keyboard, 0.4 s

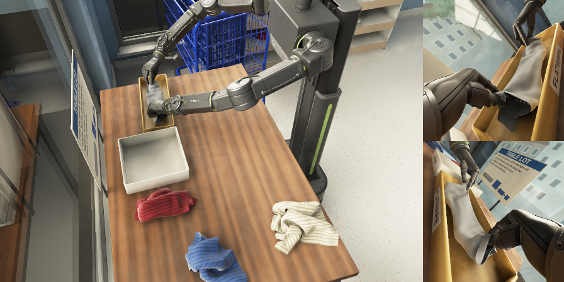R -329 1044 1351, -22 91 -35, -48 -41 -78, 0, tips 11 35 105, 18 44 106, 1 42 107, -11 39 102, -23 40 91. L -285 1042 1130, -35 91 20, 79 41 -45, 0, tips 14 -39 104, 19 -48 107, 4 -32 102, -10 -38 102, -23 -40 91. Base. Camera 1906, -2 74 68, 100 3 0

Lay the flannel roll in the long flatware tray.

R> a2 f8 w1 L> a1 f8
